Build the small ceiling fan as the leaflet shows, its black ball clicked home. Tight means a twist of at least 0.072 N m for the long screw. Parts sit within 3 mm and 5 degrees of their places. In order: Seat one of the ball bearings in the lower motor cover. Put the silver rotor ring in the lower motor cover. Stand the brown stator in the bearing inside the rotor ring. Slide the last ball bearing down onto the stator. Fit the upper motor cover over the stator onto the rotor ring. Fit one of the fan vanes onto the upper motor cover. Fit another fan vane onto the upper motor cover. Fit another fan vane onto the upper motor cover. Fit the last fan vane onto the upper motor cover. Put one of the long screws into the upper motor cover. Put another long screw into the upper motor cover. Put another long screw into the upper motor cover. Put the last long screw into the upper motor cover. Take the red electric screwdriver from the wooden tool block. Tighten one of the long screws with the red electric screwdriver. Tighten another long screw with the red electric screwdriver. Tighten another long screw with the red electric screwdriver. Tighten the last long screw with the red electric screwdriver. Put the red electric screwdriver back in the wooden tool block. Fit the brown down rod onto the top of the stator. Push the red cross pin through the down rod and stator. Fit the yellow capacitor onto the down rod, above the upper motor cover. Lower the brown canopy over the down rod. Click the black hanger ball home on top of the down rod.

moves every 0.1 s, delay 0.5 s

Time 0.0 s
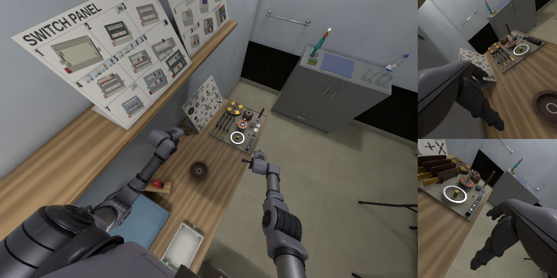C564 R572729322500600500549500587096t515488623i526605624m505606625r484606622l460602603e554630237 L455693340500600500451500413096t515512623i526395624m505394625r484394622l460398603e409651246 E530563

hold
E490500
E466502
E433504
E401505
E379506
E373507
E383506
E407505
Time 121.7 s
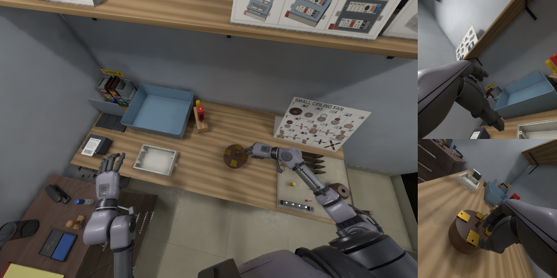C566 R564697312477597513411474537022t515528625i522565626m505564626r489540566l473538559e621632227 L413647283491571570510571430096t515512623i526395624m505394625r484394622l460398603e442646156 E482566

R530501494498515491500t500498500i500501500m500502500r500500501l500500501
R530500495499516491500t500498500m500501500
R531501495499516490500
R530501495499516491500
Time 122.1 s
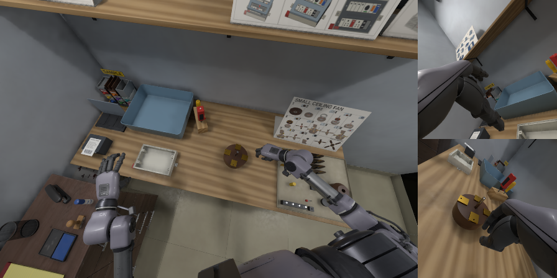C566 R579697309495599509418491557012t515534624i522560625m505560625r489540566l473538559e629624222 L413647283491571570510571430096t515512623i526395624m505394625r484394622l460398603e442646156 E482566

R531501495499516491500
R530501495500516491500
R530501495501517491500
R531501494502517492500
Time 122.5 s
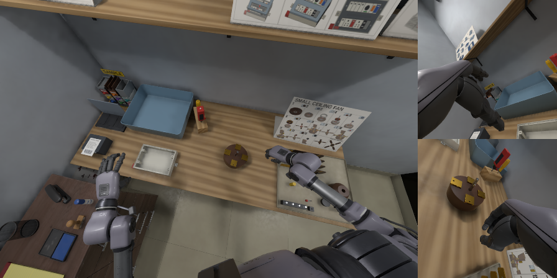C566 R593697306510599505433503574012t515533624i522560625m505561625r489540566l473538560e634617218 L413647283491571570510571430096t515512623i526395624m505394625r484394622l460398603e442646156 E482566

R531500495502516492500
R531500495502516492500
R530501495503516492500
R531501494504517492500
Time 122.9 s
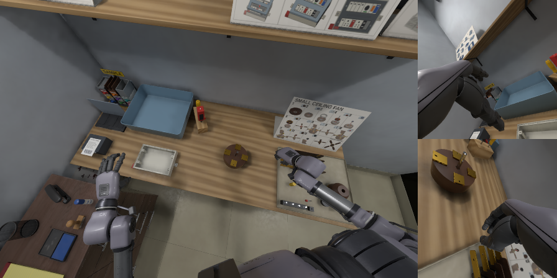C566 R606697304524597500454511588013t515533624i522561625m505561625r489540566l473538560e637613216 L413647283491571570510571430096t515512623i526395624m505394625r484394622l460398603e442646156 E482566

R531501494504516492500
R532500494505516492500
R532501495505516493500
R532505494505516493500
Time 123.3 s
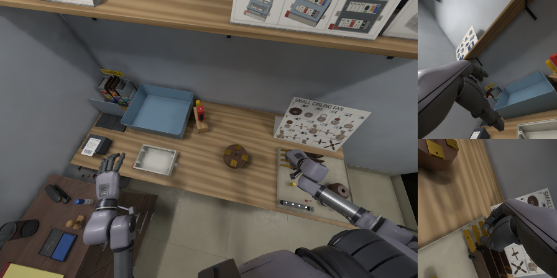C566 R620697302534594496478512597013t515533624i522561625m505561625r489540566l473538560e639609215 L413647283491571570510571430096t515512623i526395624m505394625r484394622l460398603e442646156 E482566

R529510495505514493500
R519517496504509495500
R509520499502504497500
R502513500
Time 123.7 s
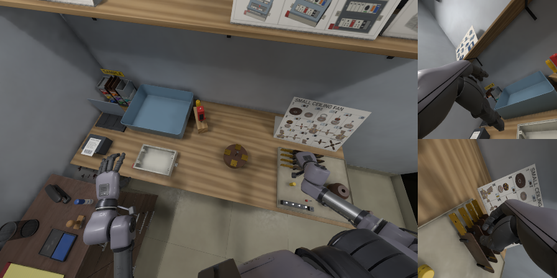C566 R634697299543590493503506600013t515533624i522561625m505561625r489540566l473538560e639609214 L413647283491571570510571430096t515512623i526395624m505394625r484394622l460398603e442646156 E482566

hold
R500500500
hold
R499502500
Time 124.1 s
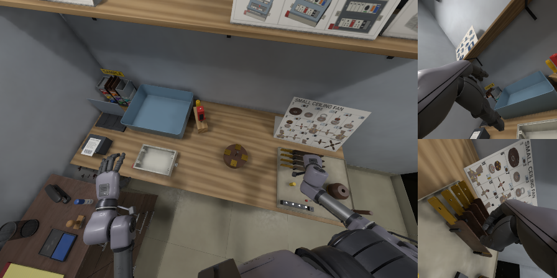C566 R645703297549587490521499598013t515533624i522561625m505561625r489540566l473538560e634616211 L413647283490571570510571430096t515512623i526395624m505394625r484394622l460398603e442646156 E482566

R500508500
R500515500500500501500
R499517499
R499515500
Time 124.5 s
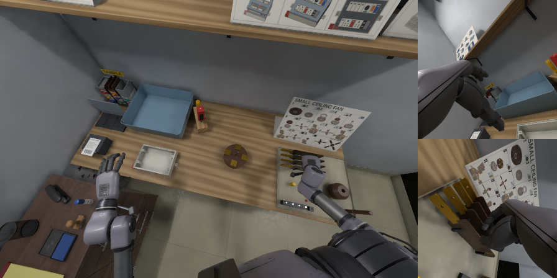C566 R645705297549586490521499598013t515533624i522561625m505561625r489540566l473538560e631620210 L413647283490571570510571430096t515512623i526395624m505394625r484394622l460398603e442646156 E482566

R500510500
hold
Rm500502501
hold
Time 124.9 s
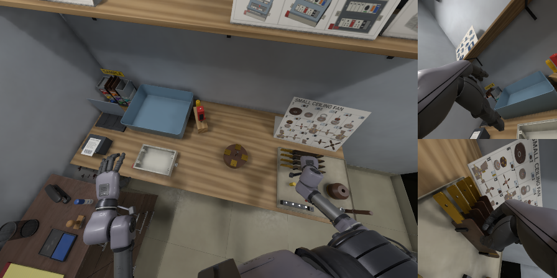C566 R645709297549587490521499598013t515533624i522561625m505561625r489540566l473538560e628623209 L413647283490571570510571430096t515512623i526395624m505394625r484394622l460398603e442646156 E482566

Rt500501500m500500501
Rt500504500i500496500m500496500
Rm500496500
Rt500504500i500496500m500495500
Rt500504500i500496500m500496500
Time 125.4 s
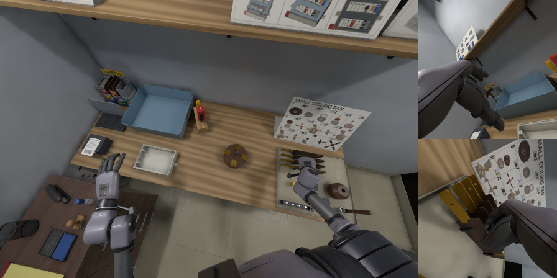C566 R645712297549587490521499598012t515533624i522561625m505559625r489540566l473538560e624627209 L413647283490571570510571430096t515512623i526395624m505394625r484394622l460398603e442646156 E482566

Ri500496500m500495500
Rt500502500i500496500m500499500
Rt500501500i500499500
Rt502515494i500494497m500493496r500500498l500500498
Rt504529486i499487494m500486492r500500497
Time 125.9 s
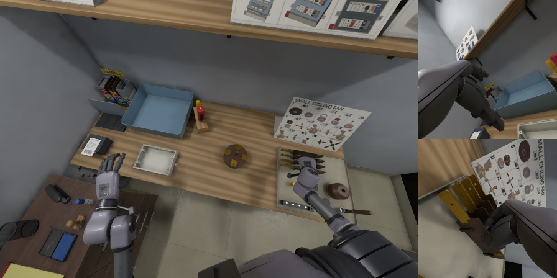C566 R645712297548587490521499598004t515537624i521557625m505554625r489540566l473538560e625627209 L413647283490571570510571430096t515512623i526395624m505394625r484394622l460398603e442646156 E482566

Rt505537479i499482491m500481488l500500497
Rr500500497
Ri499482491m500481488r500500497l500500498
Rl500500498
Rr500500497l500500498
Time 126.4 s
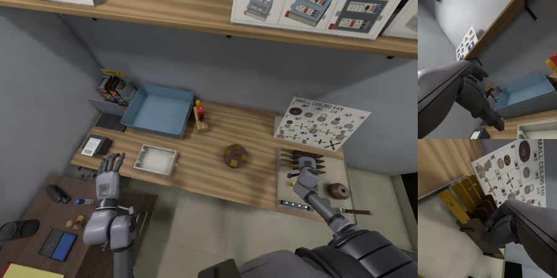C566 R645712297548587490521499598000t515538624i521553625m505553625r489540566l473538559e625627209 L413647283490571570510571430096t515512623i526395624m505394625r484394622l460398603e442646156 E482566

R500498500
R501488500t506534481r500501497l500501498
R501475500
R502465502
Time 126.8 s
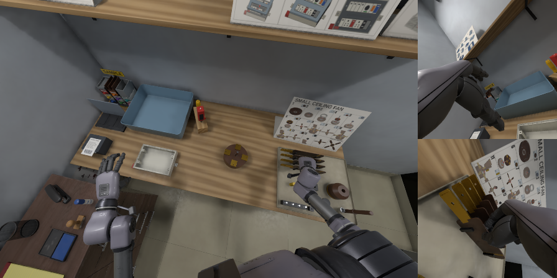C566 R645713297548587490521499598000t514541623i521553625m505553625r489540562l473538556e625627209 L413647283490571570510571430096t515512623i526395624m505394625r484394622l460398603e442646156 E482566

R501460504r500501498l500501498
R496460508498503502500
R490465511496506504500
R481478506493510507500
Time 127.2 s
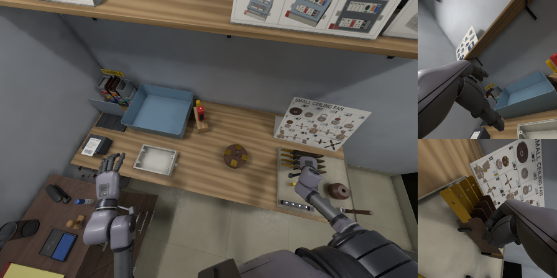C566 R645709297548587491521499598000t515541623i521553625m505553625r488541558l473538554e626625209 L413647283490571570510571430096t515512623i526395624m505394625r484394622l460398603e442646156 E482566

R473490498491513509500
R470498493491513510500
R469501492491513511500
R469501493491513511500
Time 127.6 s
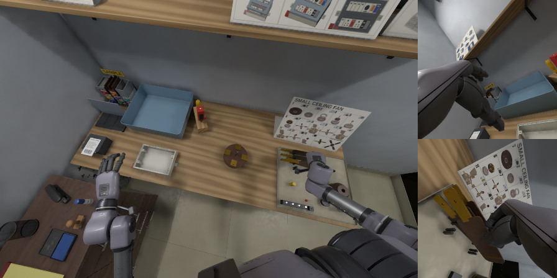C566 R644693299546588488523501597000t515541623i521553625m505552625r488542556l472540552e640606216 L413647283491571570510571430096t515512623i526395624m505394625r484394622l460398603e442646156 E482566

R468501493491513511500
R469502492491513510500
R470502492492513510500
R470502492492513510500
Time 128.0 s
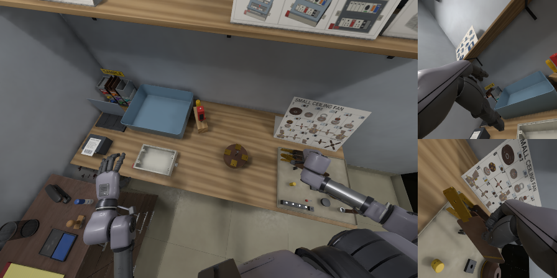C566 R632689297530591471539516591000t515541623i521553625m505552625r488542556l472540552e643602224 L413647283490571570510571430096t515512623i526395624m505394625r484394622l460398603e442646156 E482566

R470502492491513510500
R469502492491513511500
R469503492491513511500
R471503492492513510500
